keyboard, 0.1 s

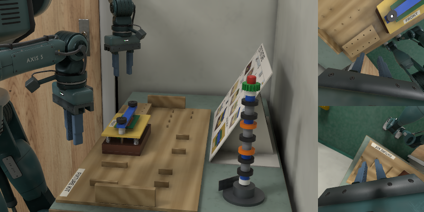R -189 401 993, 0 100 1, -59 -1 80, 23. L -117 376 1509, 0 100 0, -82 -1 -57, 38. Base. Camera 557, 0 31 95, 100 -1 0

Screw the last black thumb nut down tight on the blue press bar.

L> f3 w5
